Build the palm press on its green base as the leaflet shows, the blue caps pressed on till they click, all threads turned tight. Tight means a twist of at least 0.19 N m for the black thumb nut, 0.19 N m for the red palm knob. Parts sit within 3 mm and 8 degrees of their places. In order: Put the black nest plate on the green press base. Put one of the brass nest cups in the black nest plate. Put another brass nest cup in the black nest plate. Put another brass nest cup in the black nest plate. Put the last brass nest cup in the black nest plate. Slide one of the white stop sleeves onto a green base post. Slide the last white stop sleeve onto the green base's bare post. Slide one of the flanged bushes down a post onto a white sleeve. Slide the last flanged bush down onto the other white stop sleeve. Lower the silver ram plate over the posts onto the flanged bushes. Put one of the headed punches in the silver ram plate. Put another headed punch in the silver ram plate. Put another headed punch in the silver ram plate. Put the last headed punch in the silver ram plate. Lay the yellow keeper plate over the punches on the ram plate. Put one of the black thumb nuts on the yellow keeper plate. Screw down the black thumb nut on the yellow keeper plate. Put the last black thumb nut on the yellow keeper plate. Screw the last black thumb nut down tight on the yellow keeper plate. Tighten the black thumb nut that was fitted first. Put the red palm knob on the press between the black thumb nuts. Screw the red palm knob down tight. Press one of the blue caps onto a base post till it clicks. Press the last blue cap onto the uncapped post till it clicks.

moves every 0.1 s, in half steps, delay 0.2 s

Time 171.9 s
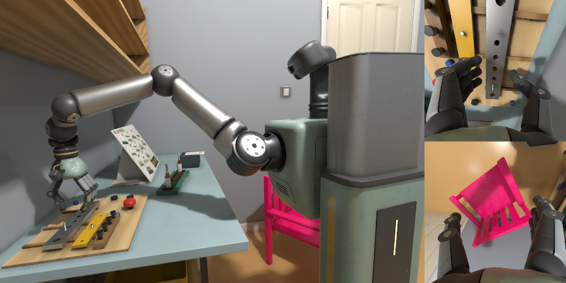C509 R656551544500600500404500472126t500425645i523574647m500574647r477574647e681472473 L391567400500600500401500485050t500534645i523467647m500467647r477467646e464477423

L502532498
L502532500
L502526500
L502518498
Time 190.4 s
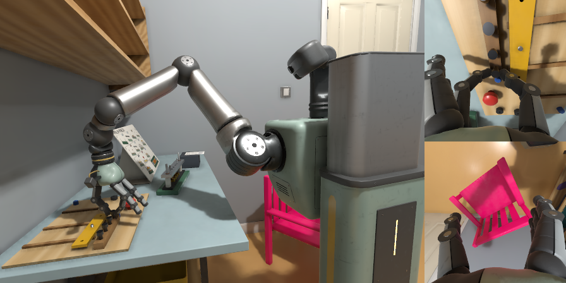C509 R656551544500600500404500472126t500425645i523574647m500574647r477574647e681472473 L420571398504600500400504506011t500516645i523409638m500487646r477408637e480468433

L520460555i500501500r500505503e550478514
L526460576i500501500r500505503
L531462589i500502501
L533466597
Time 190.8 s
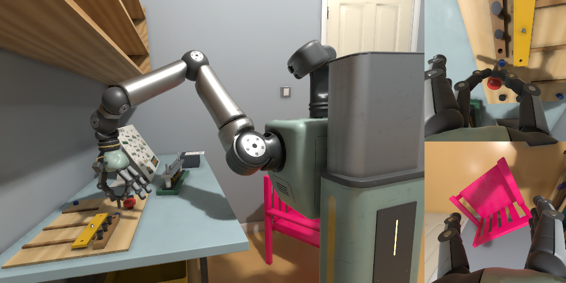C509 R656551544500600500404500472126t500425645i523574647m500574647r477574647e681472473 L424562409504600500400504506011t500516645i523411639m500487646r477412640e491463436

L534468601
L534470603
L534472603
L532476602e538492498
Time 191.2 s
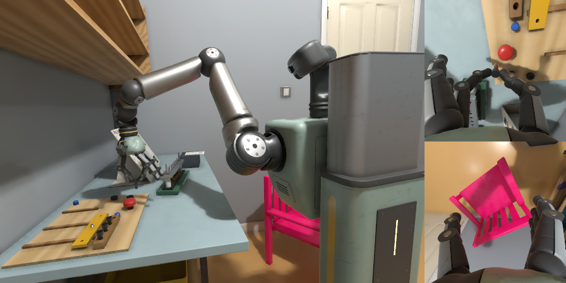C509 R656551544500600500404500472126t500425645i523574647m500574647r477574647e681472473 L433554434504600499400504506011t500516645i523413641m500487646r477413640e504461441

L532478602
L532480602
L533482605
L535486605
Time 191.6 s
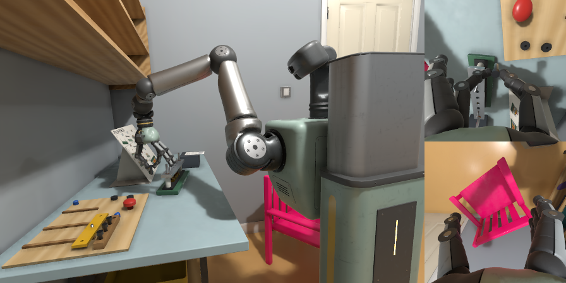C509 R656551544500600500404500472126t500425645i523574647m500574647r477574647e681472473 L439550454504600499400504506011t500516645i523413641m500487646r477413640e513460441

L534490603502502500500
L532492602
L530498594e490514521
L529502586e489518527
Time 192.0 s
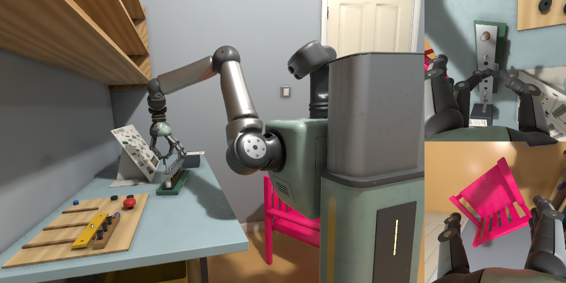C509 R656552544500600500404500472126t500425645i523574647m500574647r477574647e681472473 L447548477504600499400504507011t500516645i523413641m500487646r477413640e514461443

L521506569e489518527
L518510554e489520527
L513510540e493518524
L510508527e494512518
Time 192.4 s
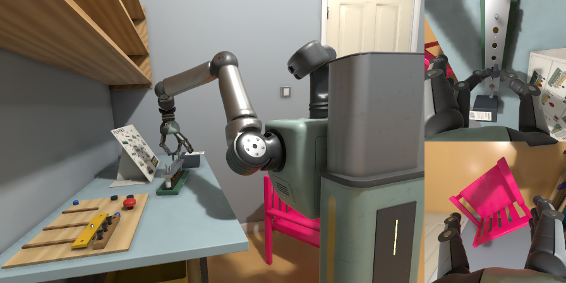C509 R656552544500600500404500472126t500425645i523574647m500574647r477574647e681472473 L452550495504600499400504507011t500516645i523413641m500487646r477413640e513465449

L505506515
hold
hold
hold
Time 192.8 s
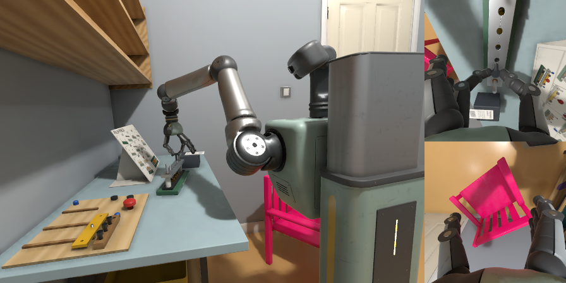C509 R656552544500600500404500472126t500425645i523574647m500574647r477574647e681472473 L453551498504600500400504507011t500516645i523413641m500487646r477413640e513466451

hold
hold
L499498496
hold
hold
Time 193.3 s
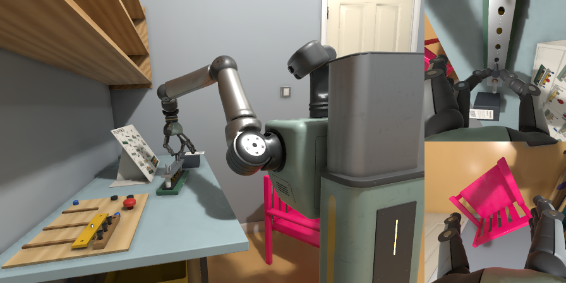C509 R656552544500600500404500472126t500425645i523574647m500574647r477574647e681472473 L453551498504600500400504507011t500516645i523413641m500487646r477413640e513466451

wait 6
L499500496
L498504492
L500506490498500498500
L500506490
L499506494
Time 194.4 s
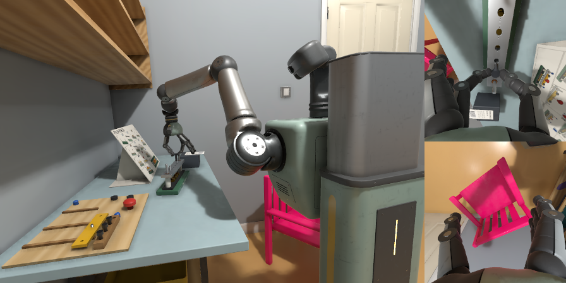C509 R656552544500600500404500472126t500425645i523574647m500574647r477574647e681472473 L453551497504600500400504507011t500516645i523413641m500487646r477413640e513466451

L499506496
L501506496
L501504496
L500504498
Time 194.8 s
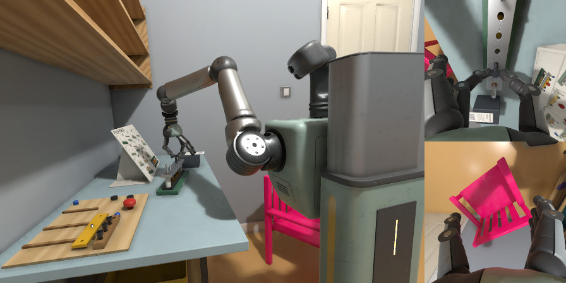C509 R656551544500600500404500472126t500425645i523574647m500574647r477574647e681472473 L453553496505600499400505507011t500516645i523413641m500487646r477413640e513467452

L500504498
L500506498
L500504498
L500504498
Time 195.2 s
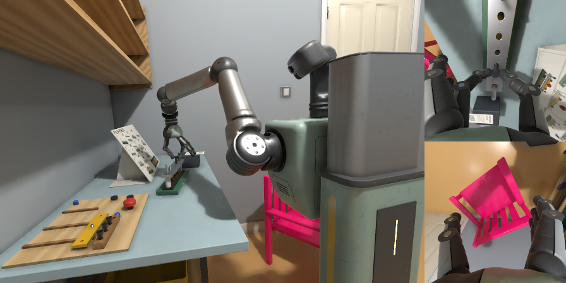C509 R656552544500600500404500472126t500425645i523574647m500574647r477574647e681472473 L453554496505600499400505507011t500516645i523413641m500487646r477413640e513467453

L500504498
L500506498
L500508498
L500510498
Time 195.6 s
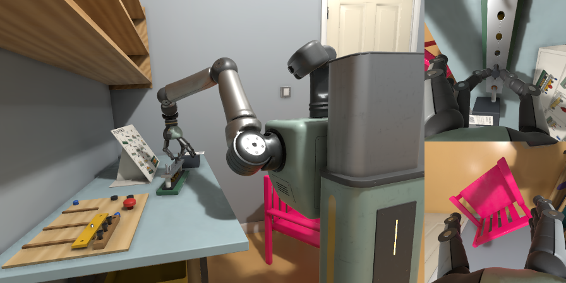C509 R656552544500600500404500472126t500425645i523574647m500574647r477574647e681472473 L453556496505600499400505507011t500516645i523413641m500487646r477413640e513468453

L499508496
L499508496
L500508498
L500508498
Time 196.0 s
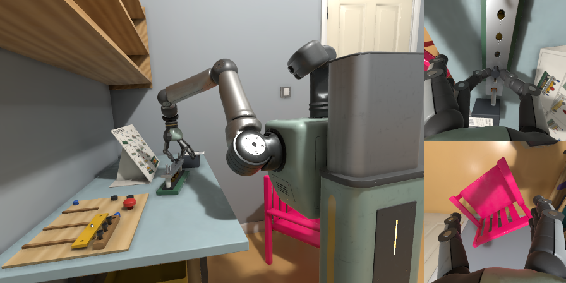C509 R656552544500600500404500472126t500425645i523574647m500574647r477574647e681472473 L453558496505600499400505507011t500516645i523413641m500487646r477413640e513469454

L500508498
hold
hold
hold
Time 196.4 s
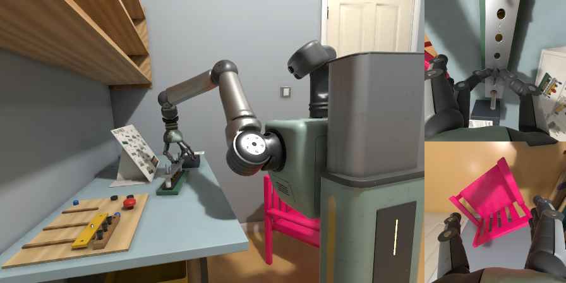C509 R656551544500600500404500472126t500425645i523574647m500574647r477574647e681472473 L453560496505600499400505507011t500516645i523413641m500487647r477413640e514469455

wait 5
Lt500497499m500503499
L500500498500502500500t500499500m500501500
Lt500501500m500499500
hold
Lt500502500m500499499
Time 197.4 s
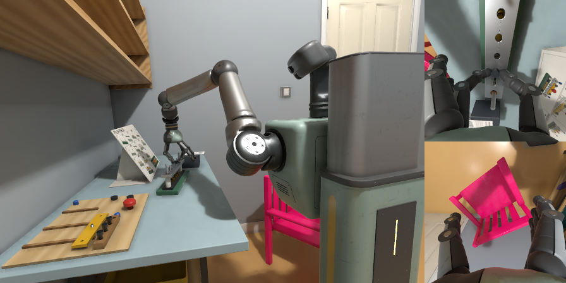C509 R656552544500600500404500472126t500425645i523574647m500574647r477574647e681472473 L453560496505600499400505508013t500516645i523413641m500486647r477413640e514469455

Lt500502500
Lt500506500i500499499m500495499r500499499
Lt500507500i500492495m500495500r500492495
Lt500508500i500489492m500496500r500489493
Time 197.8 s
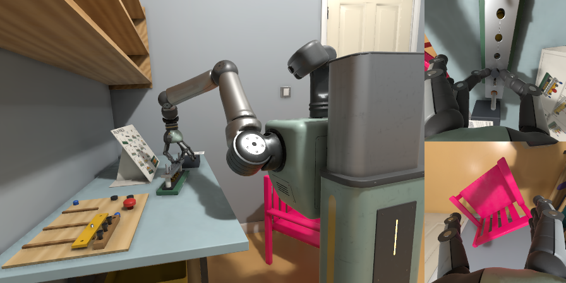C509 R656552544500600500404500472126t500425645i523574647m500574647r477574647e681472473 L453560496505600499400505508015t500517645i523413641m500484646r477413640e514469455

L498492492i500489492r500488491
L496478482500498500500i500491493r500492493
L491464467t500499500r500494495
L485458450502498500500t500497500i500496497
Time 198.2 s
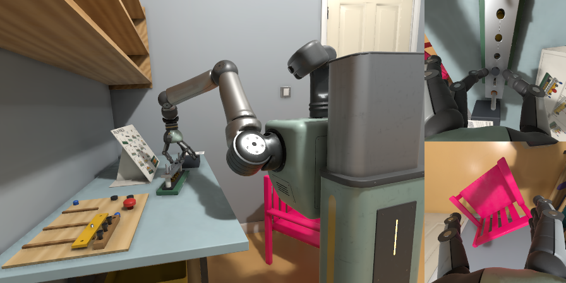C509 R656552544500600500404500472126t500425645i523574647m500574647r477574647e681472473 L453559495505600499400505508026t500524645i523403633m500480646r477403633e514468454

L481458432
L476462417
L474472407
L472482400
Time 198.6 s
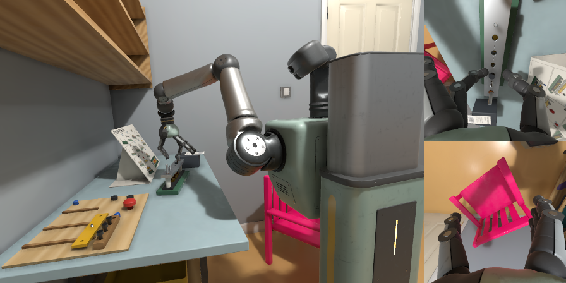C509 R656551544500600500404500472126t500425645i523574647m500574647r477574647e681472473 L449550484505600500400505507025t500522645i523398630m500480646r477397629e515463448

L472492400
L470500398
L470508398
L472512398
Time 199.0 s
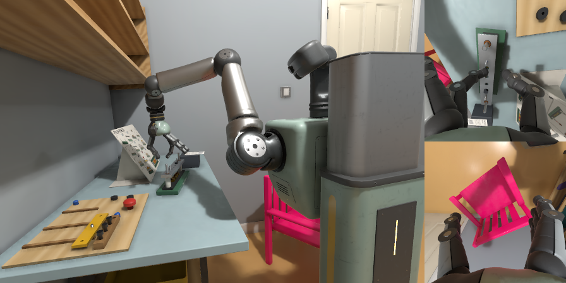C509 R656551544500600500404500472126t500425645i523574647m500574647r477574647e681472473 L443547462505600500400505507024t500522645i523398629m500480646r477397629e515462445

L472516398
L472520400e466504495
L470524400
L473526402
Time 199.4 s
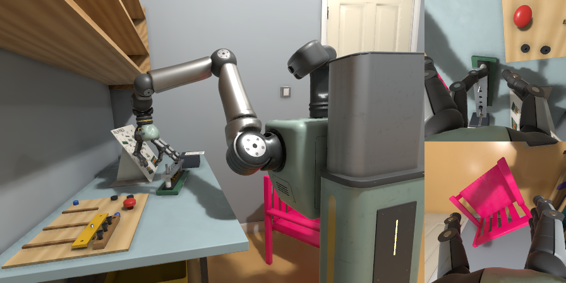C509 R656552544500600500404500472126t500425645i523574647m500574647r477574647e681472473 L437550440505600500400505507024t500522645i523398629m500480646r477397629e508462444

L473528402
L473530402
L474532405
L474532409
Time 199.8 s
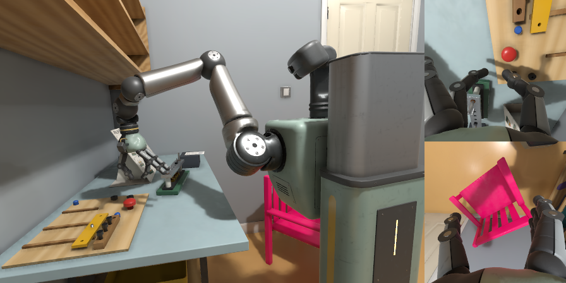C509 R656551544500600500404500472126t500425645i523574647m500574647r477574647e681472473 L430556419505600500400505507024t500522645i523398629m500480646r477397629e496464442

L476528417
L480526427
L485522438
L488516452
